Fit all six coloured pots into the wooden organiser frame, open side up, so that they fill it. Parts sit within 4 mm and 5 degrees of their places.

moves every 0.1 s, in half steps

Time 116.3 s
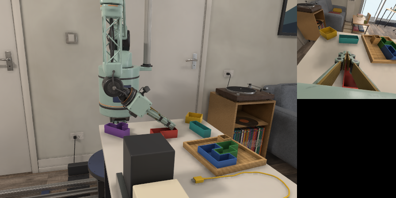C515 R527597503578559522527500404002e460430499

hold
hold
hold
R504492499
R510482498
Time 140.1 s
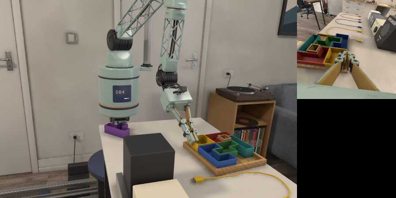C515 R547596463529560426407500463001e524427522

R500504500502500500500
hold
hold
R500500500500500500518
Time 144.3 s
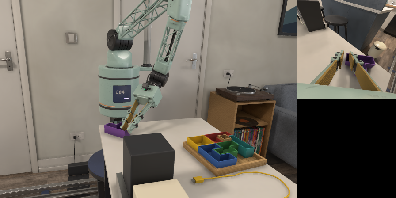C515 R477598493456559432415499553024e533435523

hold
R500498500500500500476
hold
R500500500
hold
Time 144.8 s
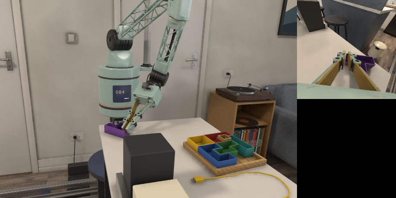C515 R477597493456559432415500553004e533435523

hold
hold
hold
hold
R504492499
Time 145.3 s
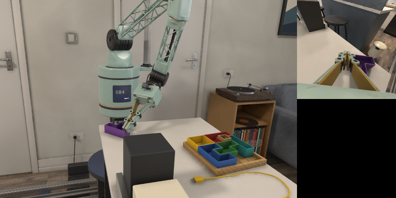C515 R477597493457559432415500553001e533435523

R513480496500498500500
R530462491500494500500
R547448483500490500500
R567440476500486500500
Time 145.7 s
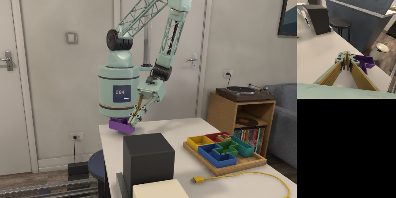C515 R485588490460559429413500549001e533425529

R581444472500484500500
R588458469500482500500
R588474469500480500500
R586490469498480498500
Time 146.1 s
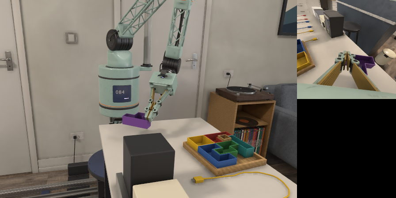C515 R504580484469559425407498537001e535413540

R588498469498478498500
R588500469500478498500
R588500469500480498500
R588500469500480498500
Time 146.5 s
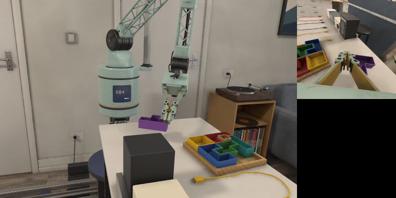C515 R524580477479559422403499524001e539412544

R588502469500478498500
R588500469498478498500
R588500469498478498500
R588502469500478498500
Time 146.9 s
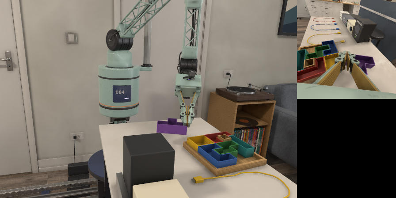C515 R543580470491558419401498510001e543413547

R588502469500478498500
R588502469500480498500
R588500469500480498500
R588500469500478498500
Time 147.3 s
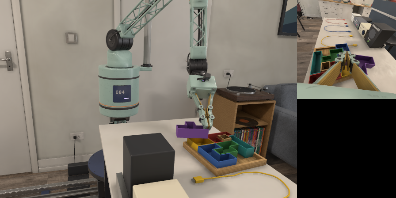C515 R563580463502559419400498497001e545414548

R586502471501478496500
R586504471501478496500
R586502469500478498500
R588502469500478498500
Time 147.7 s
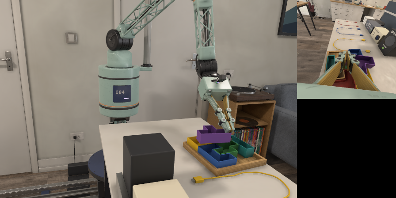C515 R582580457513559420402499482001e547417548

R588500469500480498500
R586502469500480498500
R582506470500480498500
R571514475498482498500
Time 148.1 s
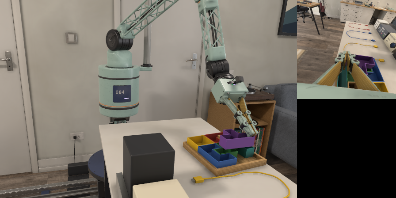C515 R601581450523559423405499470001e549420547

R556518480498484498500
R534518487
R515514494500494498500
R504508499500496498500
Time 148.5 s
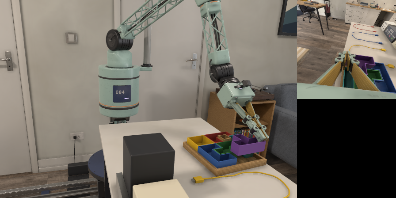C515 R608584448528559424407499464001e551425544

hold
hold
hold
R498504498
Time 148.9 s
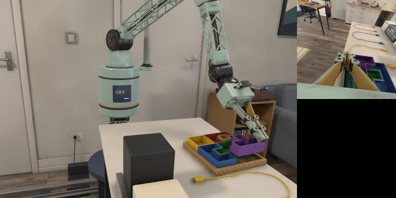C515 R608584448529559425407500464001e551425544

R498506498
R498510498
R500514500
R500518502
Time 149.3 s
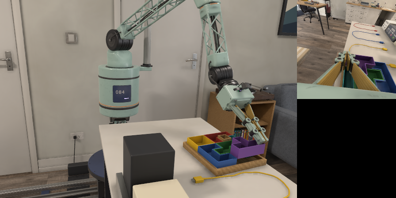C515 R608587448529559425407500464001e551427543

R497518504
R495518503
R496520501
R498520502
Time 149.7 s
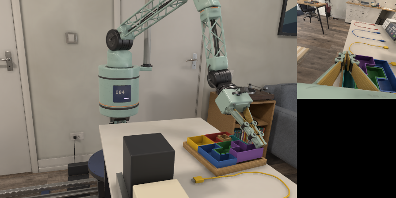C515 R607591448529559424407500464001e552431542

R500518502
R502518500
R502518498
R500514498
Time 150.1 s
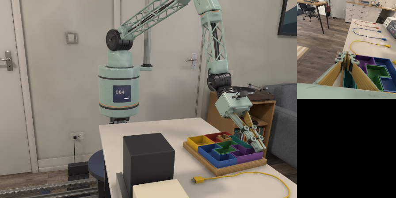C515 R607595448529559424407500464001e554434541

R500508500
hold
hold
R500502500500500500518
hold
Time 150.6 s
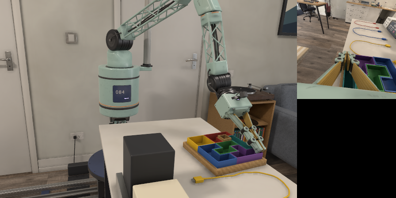C515 R607595448529558424407500464001e554435540

hold
hold
hold
hold
R500496500
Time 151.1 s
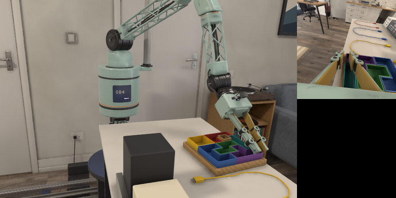C515 R607596448529559424407500464024e554435540

R500486500
R500472500
R500454500
R497440508
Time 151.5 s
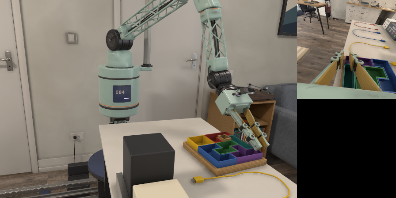C515 R607590448529558424407500464024e552430542

R491430519
R487430532
R483438544
R482454550
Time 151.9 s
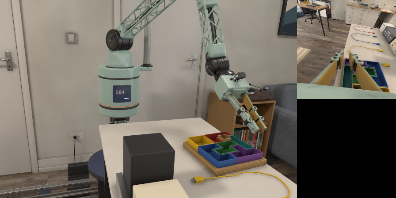C515 R605575455530558424407500463024e548416549

R482472550
R486488540
R490494527
R494502513
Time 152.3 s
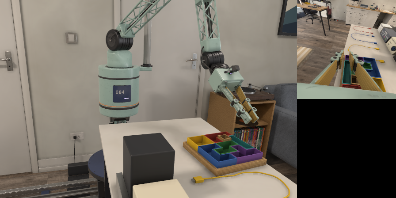C515 R601570464530558424407500463024e547410554

hold
R500502502
hold
R500500500
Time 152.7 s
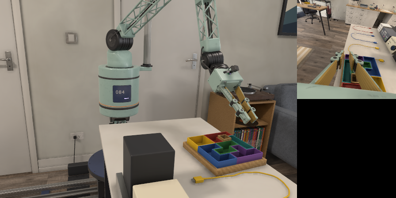C515 R601571464529558424407500464024e547410555

hold
hold
hold
hold
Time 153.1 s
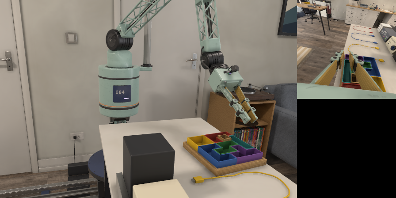C515 R601571464529559424407500464024e547410554

hold
hold
hold
hold
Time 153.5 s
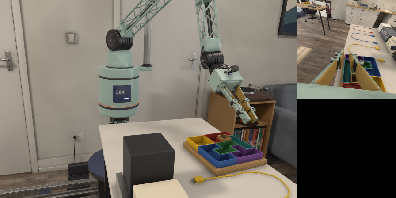C515 R601571464529559424407500464024e547410554

done
